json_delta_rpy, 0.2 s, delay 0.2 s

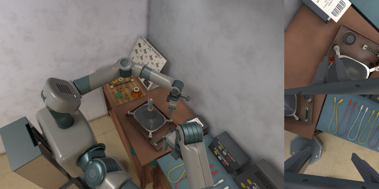R 348 -401 379, 0 0 -100, 0 -100 0, 128. L 667 -96 127, -1 0 -100, -81 -58 0, 20. Base. Camera 54 -508 1144, 42 50 -76, 78 -63 2

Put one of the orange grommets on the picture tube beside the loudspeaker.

{"right": {"position": {"x": 0.1, "y": 0.3, "z": 0.1}}, "left": {"position": {"x": -0.9, "y": -0.8, "z": -5.6}, "grip": 0.09}}
